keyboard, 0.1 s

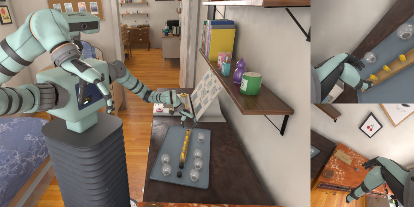R -154 219 462, 0 100 0, 88 0 -48, 81, tips 13 -10 103, 18 89 104, 3 90 105. L 174 636 1012, 0 100 0, -100 0 8, 44, tips 13 -11 105, 18 -67 106, 4 -67 105. Base. Camera 713, -1 43 90, 100 2 0

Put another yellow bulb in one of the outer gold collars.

L> a1 f8 s1 x11
